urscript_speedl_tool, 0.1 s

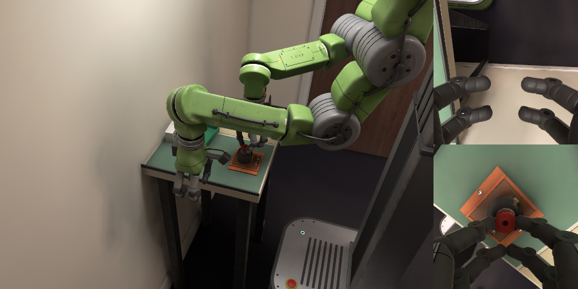R 100 699 837, 0 100 0, -45 0 89, 19, tips 19 -18 147, 18 18 146, -18 7 143, -18 -7 143. L -59 661 618, 0 100 0, -31 0 -95, 31, tips 18 23 131, 18 -23 131, -18 -22 130, -18 23 130. Base. Camera 761, 0 64 77, 100 0 0

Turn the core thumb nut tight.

speedl(in_tool([0.007, -0.036, 0.004, 0.00, 0.00, 2.28]), a=5) # right
rq_move(244) # right
set_thumb([0.000, -0.013, 0.008]) # right
set_index([0.000, 0.020, 0.010]) # right
set_middle([0.000, 0.018, 0.006]) # right
set_ring([0.000, -0.017, 0.006]) # right
speedl(in_tool([0.000, 0.000, 0.000, 0.00, 0.00, 0.00]), a=5) # left
rq_move(194) # left
set_thumb([0.000, 0.000, 0.000]) # left
set_index([0.000, 0.000, 0.000]) # left
set_middle([0.000, 0.000, 0.000]) # left
set_ring([0.000, 0.000, 0.000]) # left
set_base([0.000, 0.000, 0.00])
